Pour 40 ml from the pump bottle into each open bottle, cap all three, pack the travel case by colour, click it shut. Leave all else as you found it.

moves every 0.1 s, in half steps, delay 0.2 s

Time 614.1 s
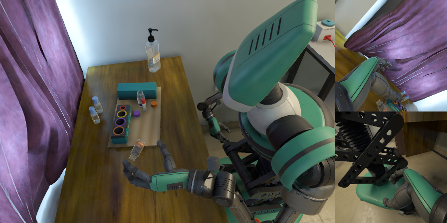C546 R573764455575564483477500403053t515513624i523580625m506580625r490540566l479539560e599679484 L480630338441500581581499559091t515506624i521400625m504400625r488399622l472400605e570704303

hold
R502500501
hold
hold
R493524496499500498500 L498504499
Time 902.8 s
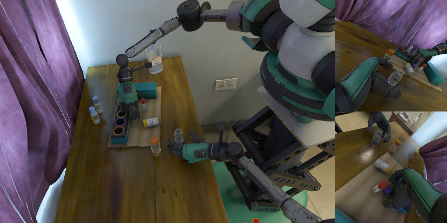C546 R458678427500600500516500401056t515510625i524581625m506581625r490540566l478539560e520600483 L505675386461542582590500543068t515496625i524413625m506412625r490460566l479461560e586636285

Rt500504500i500495500m500495500 Lt500496500i500505500m500505500
Rt500504500i500495500m500495500 Lt500496500i500505500m500505500
Rt500504500i500495500m500495500 Lt500496500i500505500m500505500
Rt500505500i500495500m500495500 Lt500496500i500505500m500505500
Rt500505500i500495500m500495500 Lt500496500i500505500m500505500
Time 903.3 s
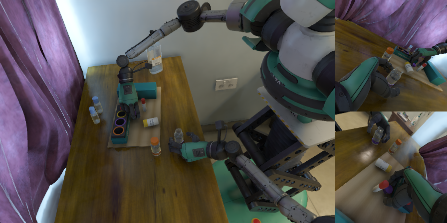C546 R457679427499600499516499401041t515517625i524572625m506572625r490540566l478539560e520601482 L504676387461542582590500543053t515489625i524421625m506421625r490460566l479461560e585638287

Rt500505500i500495500m500495500 Lt500496500i500505500m500505500
Rt500505500i500495500m500495500 Lt500496500i500505500m500505500
Rt500505500i500495500m500495500 Lt500495500i500505500m500505500
Rt500505500i500495500m500495500 Lt500495500i500505500m500505500
Rt500506500i500495500m500495500 Lt500495500i500505500m500505500
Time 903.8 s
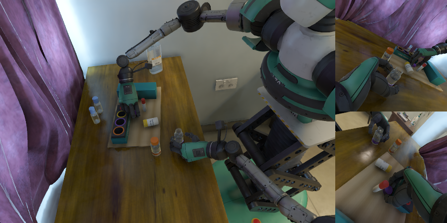C546 R457679427499600499516499401026t515524625i524564625m506565625r490540566l478539560e520601482 L504676387461542582590500543040t515483625i524429625m506428625r490460566l479461560e585638287

Rt500501500i500500499m500495500 Lt500495500i500505500m500505500
Rt500508498i499496499m500498499 Lt500495500i500505500m500505500
Rt502519494i498491497m500494496r500501498l500500498 Lt500499500i500505500m500501500
Rt503530490i498486496m500489494r500500497l501500497 Lt500488498i499505499m500505498r500500499l500499499
Rt503531488i498484494m500486493 Lt501477494i498509497m500509496r500500497l501500497
